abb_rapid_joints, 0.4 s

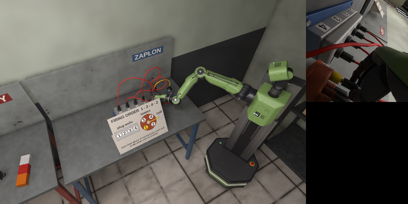R joints -36 98 87 -69 40, 388 -767 164, -32 -94 -9, 95 -32 0, 9, tips 15 33 124, 24 58 126, 6 56 125, -10 41 58. Torso joints 637. Base. Camera 1238 22 1348, -49 -46 -75, -67 74 -1
MoveAbsJ [-36.2,97.6,86.8,-69.4,39.8], vmax, fine, tool0;
g_MoveTo 9.2;
Set_thumb [14.8,32.8,124.1];
Set_index [23.6,58.1,126.1];
Set_middle [6.5,56.1,125.0];
Set_ring [-9.9,41.2,57.9];
Set_torso [636.7];
Set_base [0.0,0.0,0.0];

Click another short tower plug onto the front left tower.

MoveAbsJ [-37.7,98.2,86.4,-69.0,41.4], vmax, fine, tool0;
g_MoveTo 0.0;
Set_thumb [19.5,67.2,108.0];
Set_index [19.6,38.7,118.0];
Set_middle [5.1,39.7,116.6];
Set_ring [-9.9,42.4,56.4];
Set_base [0.1,0.0,0.0];
